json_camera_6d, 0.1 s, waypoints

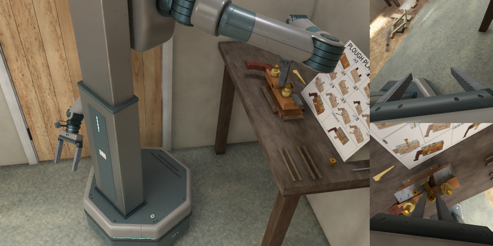R 408 -176 1593, -4 74 67, -44 59 -68, 29. L -593 208 1899, -21 98 6, -80 -21 57, 128. Base. Camera 1845, 3 -74 -67
{"right": {"position": [0.408, -0.176, 1.593], "rotation": [0.896, 0.322, -0.304, -0.441, 0.590, -0.676], "gripper": 0.029}, "left": {"position": [-0.593, 0.208, 1.899], "rotation": [-0.568, -0.066, -0.821, -0.797, -0.207, 0.568], "gripper": 0.128}, "base": [0.000, 0.000, 0.000]}

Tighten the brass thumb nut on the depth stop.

{"right": {"position": [0.409, -0.176, 1.593], "rotation": [0.985, -0.093, 0.145, 0.170, 0.666, -0.727], "gripper": 0.029}, "left": {"position": [-0.593, 0.208, 1.900], "rotation": [-0.567, -0.068, -0.821, -0.797, -0.207, 0.568], "gripper": 0.128}, "base": [0.000, 0.000, 0.000]}
